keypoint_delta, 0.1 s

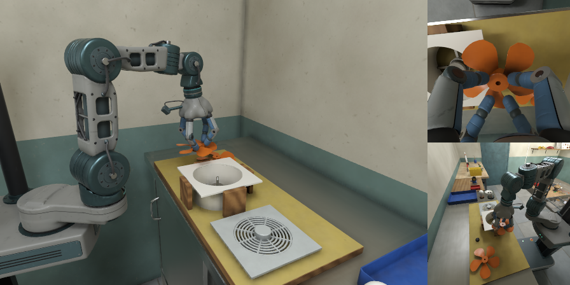R -43 303 844, 13 99 5, 40 -10 91, 39, tips 0 -34 157, 33 0 156, 0 23 153, -23 0 153. Base. Camera 473, 0 34 94, 100 -1 0

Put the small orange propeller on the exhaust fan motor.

R535499451506499513494502486t500507498i491496497m500500500r500500500 B500500500
